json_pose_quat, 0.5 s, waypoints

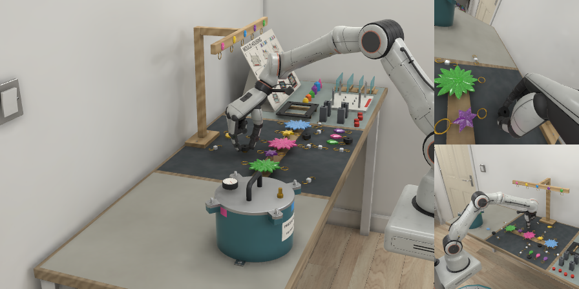R 723 -105 41, 1 0 -100, 65 76 1, 13, tips 21 41 177, 22 88 178, 9 62 94, -14 58 84, -30 58 75. Base. Camera -49 1576 790, 43 -82 -37, -89 -45 -3
{"arm": {"position": [0.723, -0.105, 0.041], "rotation": [0.002, 0.349, 0.937, 0.003], "gripper": 0.013, "thumb": [0.021, 0.041, 0.177], "index": [0.022, 0.088, 0.178], "middle": [0.009, 0.062, 0.094], "ring": [-0.014, 0.058, 0.084], "little": [-0.030, 0.058, 0.075]}, "base": [0.000, 0.000, 0.000]}

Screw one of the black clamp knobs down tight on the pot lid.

{"arm": {"position": [0.696, -0.031, 0.109], "rotation": [-0.001, 0.245, 0.970, 0.000], "gripper": 0.000, "thumb": [0.023, 0.061, 0.171], "index": [0.025, 0.071, 0.173], "middle": [0.009, 0.062, 0.090], "ring": [-0.015, 0.060, 0.080], "little": [-0.031, 0.059, 0.072]}}
